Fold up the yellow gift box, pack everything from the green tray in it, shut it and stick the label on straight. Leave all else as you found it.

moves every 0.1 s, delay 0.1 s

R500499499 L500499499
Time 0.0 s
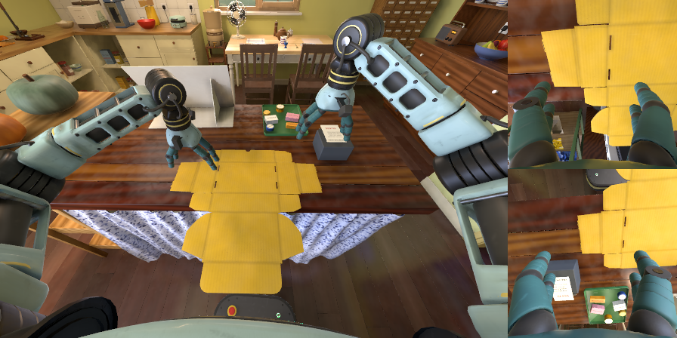C549 R551574349500600500400500508112t519434631i519566631m481566631r481434631e592548291 L455594340500600500600500493112t519566631i519434631m481434631r481566631e399557291 E504549

L499499498
L498499498 B500500497
R501500498 L495500497500499500500 B500500494
R501500498 L493500496500498500500 B500500492
L490500494500497500500 B500500489
L487499493500497500500 B500500486
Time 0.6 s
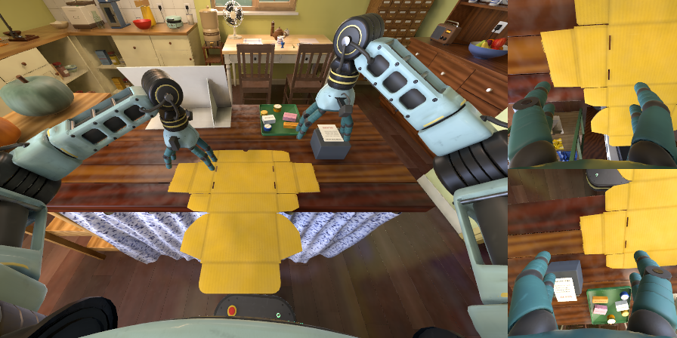C549 R551574349500600500400500508112t519434631i519566631m481566631r481434631e591548291 L453594339500600500600500494112t519566631i519434631m481434631r481566631e398557290 E504549

L485499493500496500500 B500500484
L483499492500496500500 B500500483
L482499491500495500500 B500500481
L480499489500495500500 B500500480
L479500488500495501500 B500500478
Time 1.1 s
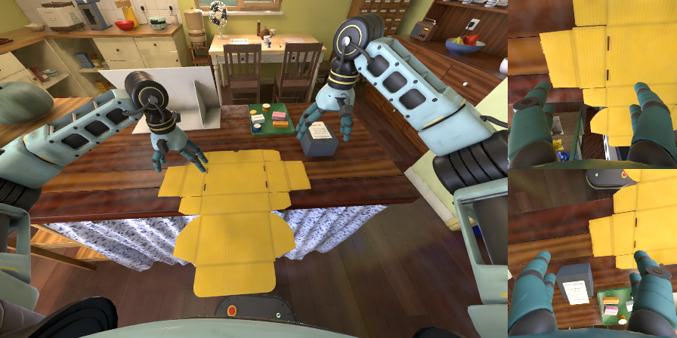C549 R551574349500600500400500508112t519434631i519566631m481566631r481434631e591548291 L446594336501600500600499500112t519566631i519434631m481434631r481566631e392557284 E504549

L479500488500495501500 B500500477
L479499488500495500500 B500500477
L478499487500494500500 B500500477
L478499486499494500500 B500500477
L479500486499494500500 B500500478
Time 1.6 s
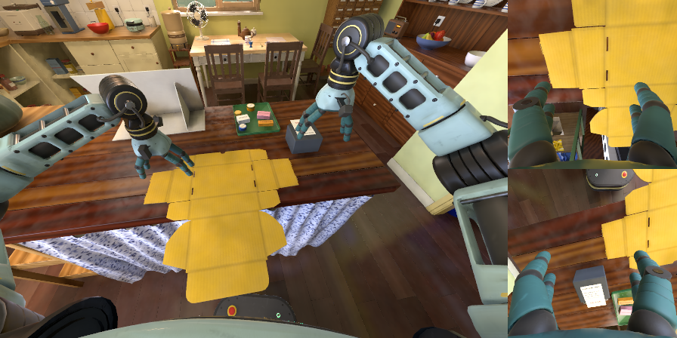C549 R551574349500600500400500508112t519434631i519566631m481566631r481434631e591548292 L436594332500600501600500509112t519566631i519434631m481434631r481566631e386556276 E504549

L480499487499495500500 B500500479
L482499487500495500500 B500500480
L483499488500496500500 B500500481
L485499488500496500500 B500500483
L487499489500496501500 B500500485
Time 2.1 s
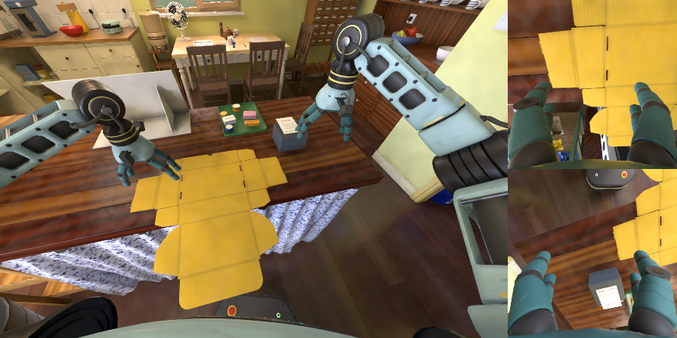C549 R551574349500600500400500508112t519434631i519566631m481566631r481434631e591548291 L428594326501600500599499516112t519566631i519434631m481434631r481566631e381554267 E504549

L489500490 B500500487
L491500492500497500500 B500500489
L493500494 B500500492
L495499496 B500500495
L498499497
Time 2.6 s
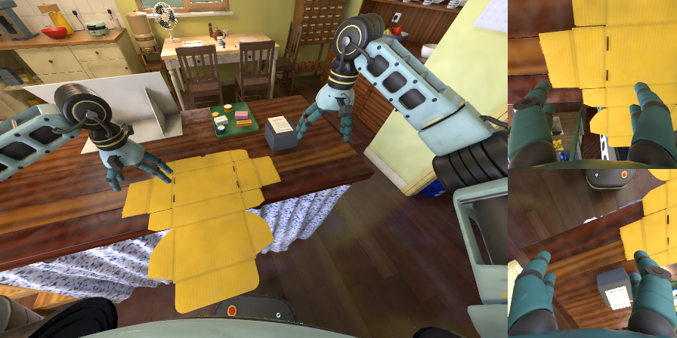C549 R551574350500600500400500508112t519434631i519566631m481566631r481434631e592548291 L423594323500600500598500521112t519566631i519434631m481434631r481566631e378553262 E504549

hold
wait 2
E506499
E527497
E559493
E590490
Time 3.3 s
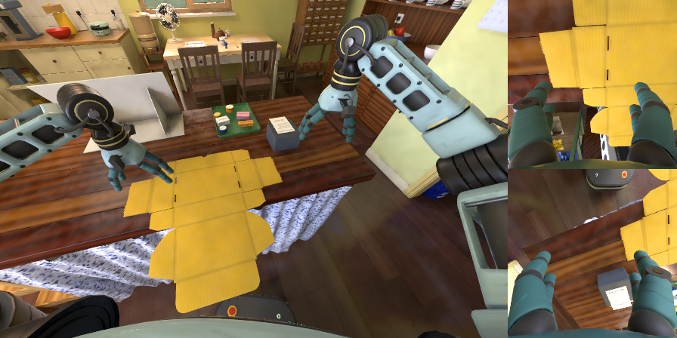C549 R555574348500600500401500511112t519434631i519566631m481566631r481434631e594548288 L426594325500600500598500517112t519566631i519434631m481434631r481566631e379553265 E506549

E607488
E604489
E581491
hold
hold
